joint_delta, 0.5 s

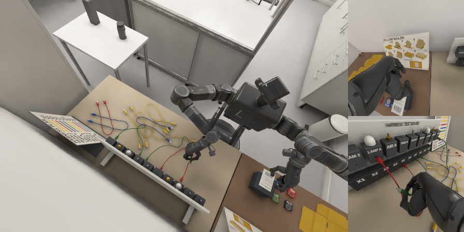R joints 119 44 -100 118 -117 94 -38, 544 -183 110, 35 27 -90, 51 -86 -7, 2, tips 19 35 106, 19 57 108, 6 46 62, -10 43 56, -22 42 51. L joints 141 45 -85 109 -91 104 -79, 468 178 321, 16 -23 -96, -82 -57 0, 12, tips 17 -28 106, 17 -66 108, 7 -43 74, -10 -40 66, -22 -39 59. Torso joints 173. Base. Camera 812 -245 1105, -42 -16 -89, -53 85 9

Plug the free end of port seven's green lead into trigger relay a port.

R523492488344570587527498t502518490i504483488m500500500r500500500l501499500 L499500499501499499500501t500500500i500500500m500500500r500500500l500500500 B500500500
